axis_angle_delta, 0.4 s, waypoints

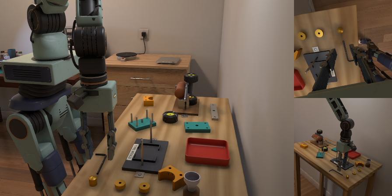R 381 -356 62, 0 1 -100, -99 -17 0, 45. Base. Camera 664 -919 430, -25 91 -34, 97 26 -1

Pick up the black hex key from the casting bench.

position: 0.0 0.0 -0.9; rotation: -0.32 -0.23 0.92 1.0
base: 0.0 0.0 0.0
